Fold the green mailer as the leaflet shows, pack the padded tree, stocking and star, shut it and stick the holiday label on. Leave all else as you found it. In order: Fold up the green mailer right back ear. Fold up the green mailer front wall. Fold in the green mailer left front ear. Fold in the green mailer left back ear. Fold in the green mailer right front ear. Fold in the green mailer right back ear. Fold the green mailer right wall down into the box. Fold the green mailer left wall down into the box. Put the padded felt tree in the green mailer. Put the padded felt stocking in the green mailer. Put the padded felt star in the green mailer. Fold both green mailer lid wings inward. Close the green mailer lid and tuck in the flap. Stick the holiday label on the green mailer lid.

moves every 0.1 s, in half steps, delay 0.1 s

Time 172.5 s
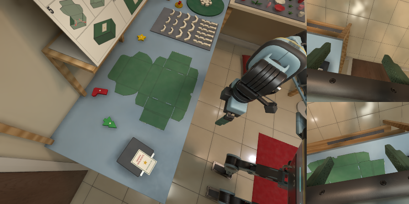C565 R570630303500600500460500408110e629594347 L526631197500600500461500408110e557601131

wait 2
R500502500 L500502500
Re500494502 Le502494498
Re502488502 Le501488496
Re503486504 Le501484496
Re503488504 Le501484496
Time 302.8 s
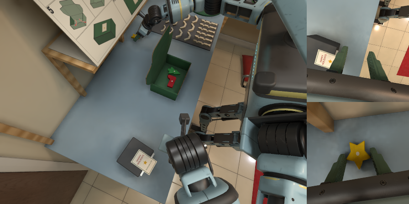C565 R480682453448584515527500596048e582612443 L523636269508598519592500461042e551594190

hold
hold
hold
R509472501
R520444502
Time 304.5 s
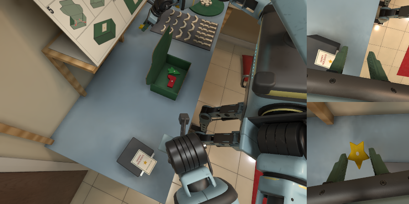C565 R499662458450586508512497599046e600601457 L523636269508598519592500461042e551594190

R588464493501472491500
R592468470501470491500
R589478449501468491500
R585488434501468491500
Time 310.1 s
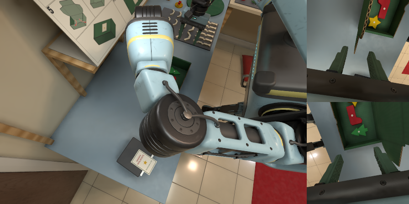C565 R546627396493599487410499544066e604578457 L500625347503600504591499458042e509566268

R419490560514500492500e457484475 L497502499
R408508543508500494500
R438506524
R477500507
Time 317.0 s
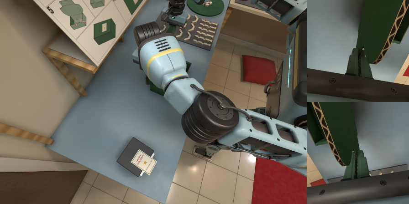C565 R529639408500600494410502544002e604585429 L499639348503600504591499459002e532579277

R514500491503544507500 L515500495502456504500
R515500491503550505500 L517500494502452504500
R513500490502550508500 L518502496503450505500
R512502488502550508500 L518502496504448505500e501480482
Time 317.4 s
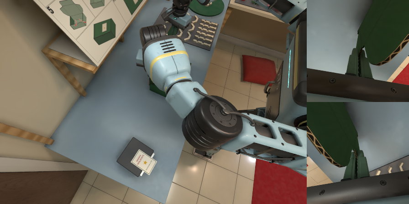C565 R532639406493600498432497573002e608584433 L503639347496600507600504495002e532576272

R510502489500550509500 L518502496504450505500e501480488
R510502489500550509500 L517502499503450503500e502484490
R509502487500550509500e507492506 L515502500503450503500e504484494
R509504487500550509500e510490507 L518504501506450504500
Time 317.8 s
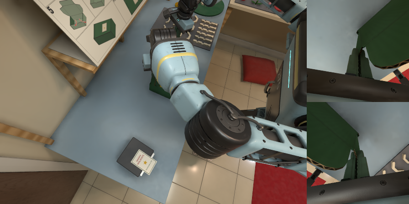C565 R534640403488599501459494591002e611582435 L506639347491599509596507527002e532572269

R511504486499550512500 L520506500507450506500
R513504485500550515500 L520506500510450508500
R510506484499550518500 L520506500510450508500
R510506484498550519500 L520506500513450509500
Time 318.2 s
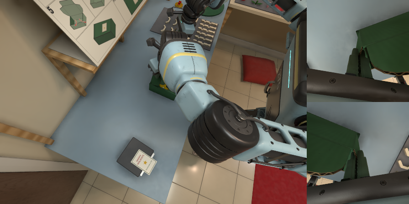C565 R537641400480598506495492600002e613581437 L510640347481598512580508560002e533569267

R510508484498550519500 L519508502515450508500
R510508484496548520500 L519508502517450508500e507482506
R508508485494548520500 L517508503517450508500
R507508486494548520500e500500500 L516508501519452507500
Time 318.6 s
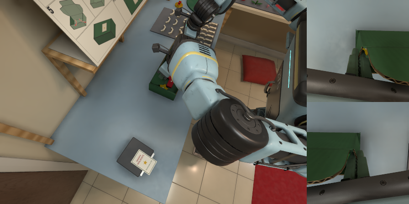C565 R539642396470595513531497595002e614581438 L515642348470594515553503585002e535565267

R510512489498536525500e503500503 L515512500517464512500
R518518492506518528500 L516518492515482522500
R523522492514506531500 L520522486513494529500
R522522494517502532500 L520522486512498532500
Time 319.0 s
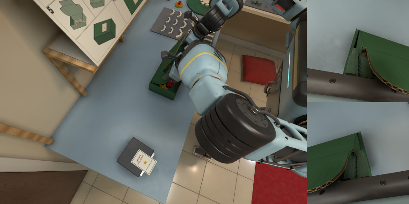C565 R542645393456587521549504587002e615582439 L519644348455587521536496593002e535563267

R522526494515500533500 L518526487512498532500
R520528495516500530500 L516528488512498532500e495520522
R518530496516500530500 L515530489512498532500e493528528
R516530497515500533500 L511530490512498532500e491542533
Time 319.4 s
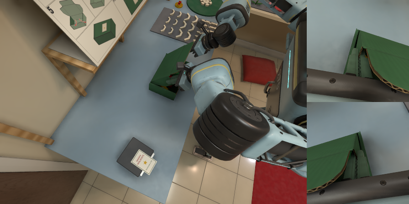C565 R546651391435569531547504588002e614589439 L523650345434569530538495593002e534568272

R514528498513500529500 L509528491513498529500e491544533
R511526495512500525500e480526485 L507524492511498524500e498538529
R509526491510500522500e456476461 L506524493507498521500
R508520494510500522500e429416423 L504518494507498521500
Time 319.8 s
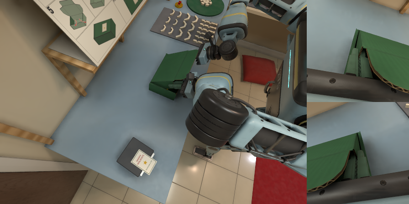C565 R549656390424554536546505589002e609591435 L526655344424554535539495592002e533576279

R507520497511500519500e417404388 L503520497507500521500
R504518500510500517500e428434388 L503520497507500519500e505530535
R503516501509502514500e451478419 L502518499505500515500e518510553
R503512501507502510500e472504454 L502514499503498512500e521496554
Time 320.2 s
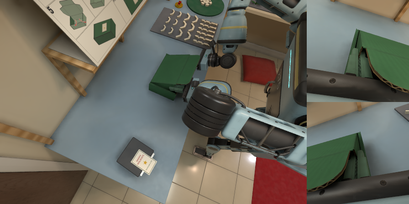C565 R550660389417539540546504589002e594577414 L527660343416539539540495591002e535582287

Re489504481 L500502500503498505500
R499496503498500496500 L497496499498498496500
R498486505493498485500e526474537 L494484501491500485500e491478462
R496478506491498476500e543466555 L492476502487500477500e487468444
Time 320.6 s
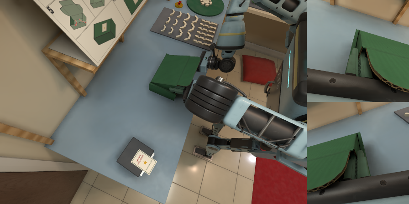C565 R550659390418542540545504589002e595575414 L526659344417541538540496591002e535579287

R494474507490498474500e548468557 L491474500486500474500e490480465
R494476507488500475500e549476552 L491476500486500475500e498454457
R492480506489500476500e544484548 L489478501486500475500e503456463
R492482506490500478500e539494541 L489482501490498478500e497478460
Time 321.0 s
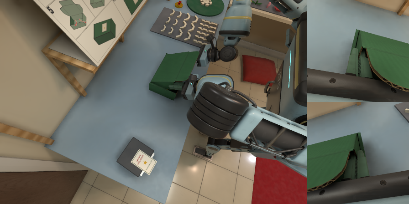C565 R548654390427559535545502590002e605569425 L525654344427559534541499591002e535570278

R493480508491500480500e534500535 L490482502491498480500e494492459
R492486506493500485500e527500529 L490486502493500485500
R495492504 L494492501497500493500
hold
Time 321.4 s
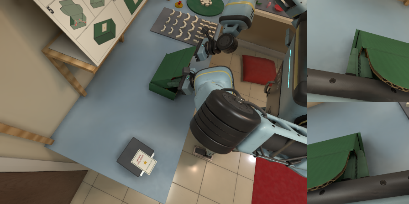C565 R547651391434568532544501590002e610569430 L523651345433568531541499591002e534568272

R501498502
hold
R501500502498500501522 L499500498500498500534
hold
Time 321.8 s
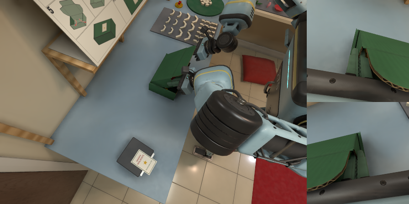C565 R547651391434568532544501590007e610569430 L523651345433568531541499591003e534568272

hold
R498498501500500500500
hold
R499500498 L500500500
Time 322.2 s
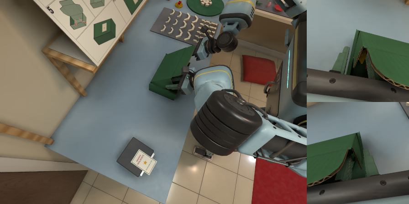C565 R547651392434568531544501590024e610569431 L523651345433568531541499591036e534568272

hold
R500500500
R512486497 L511488495
R541458488 L530464484
